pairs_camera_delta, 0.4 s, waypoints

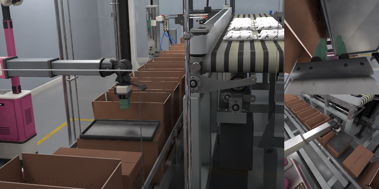R -80 52 1783, 5 97 25, -20 26 -94, 28. Camera 801, -5 -97 -26

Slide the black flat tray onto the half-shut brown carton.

position x=-44 y=-49 z=-23 rotation rx=+0.0 ry=-0.1 rz=+0.0
